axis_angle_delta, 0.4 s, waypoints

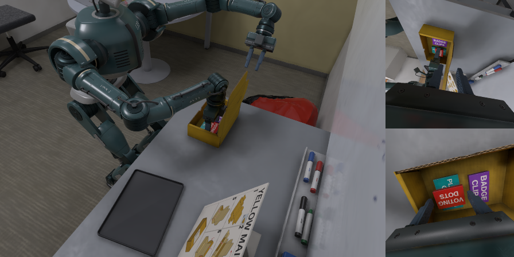R 515 -22 791, -1 0 -100, -3 100 0, 82. L 576 186 975, 0 -62 -79, 100 -1 0, 32. Base. Camera 773 -712 1531, -31 62 -72, 88 47 3

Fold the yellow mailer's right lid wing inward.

right position: -0.4 -0.6 6.1; rotation: 0.31 -0.32 0.90 3.9; gripper: 4.2
left position: 0.1 -1.8 -0.8; rotation: -0.03 -0.08 1.00 0.5
base: 0.0 0.0 0.0
